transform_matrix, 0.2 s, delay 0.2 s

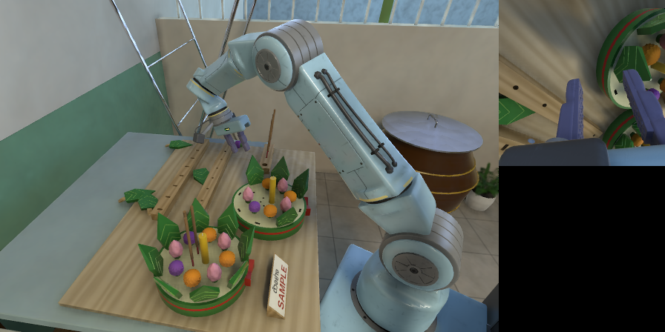R 559 -121 122, -43 -9 -90, -90 -2 44, 36. Base. Camera 121 448 547, 47 -68 -56, -82 -57 1
matrix: 0.054 -0.900 -0.433 0.559 -0.996 -0.017 -0.089 -0.121 0.073 0.436 -0.897 0.122; gripper: 0.036
base: 0.000 0.000 0.000

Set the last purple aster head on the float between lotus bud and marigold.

matrix: 0.424 -0.834 -0.354 0.586 -0.902 -0.425 -0.080 -0.153 -0.084 0.353 -0.932 0.120
